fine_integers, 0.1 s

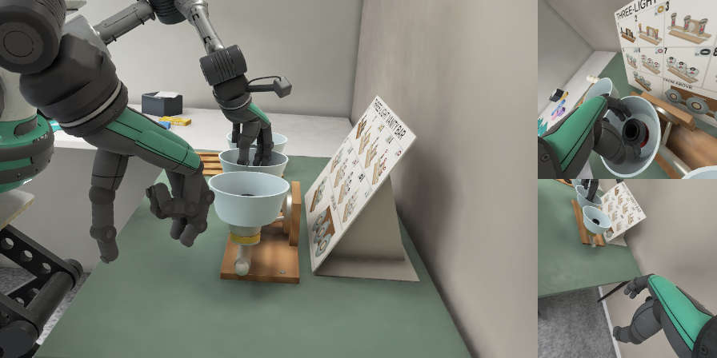R 424 -441 233, 1 -1 -100, 74 67 0, 62, tips 14 8 124, 23 85 125, 6 85 126, -10 40 66, -22 39 60. L 503 119 146, 0 0 -100, -40 -92 0, 53, tips 15 -13 124, 24 -81 125, 6 -80 125, -10 -40 66, -22 -39 59. Base. Camera 534 -945 457, 0 95 -30, 100 2 6
42406,-44103,23252,12695,28619,-131,6166,1442,836,12444,2340,8481,12535,601,8523,12578,-1006,4048,6581,-2157,3911,5966,50264,11880,14573,30728,-6372,-33,5284,1495,-1272,12404,2407,-8079,12524,650,-8034,12470,-956,-4006,6565,-2152,-3869,5912,0,0,0

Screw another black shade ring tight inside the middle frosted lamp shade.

42403,-44103,23226,12698,28625,-115,6182,1452,848,12442,2338,8497,12535,598,8539,12581,-1021,4076,6520,-2062,3939,5989,50274,11762,14567,31337,1251,-156,5277,1481,-1287,12404,2406,-8143,12525,647,-8066,12465,-960,-4003,6533,-2134,-3870,5917,-3,4,2
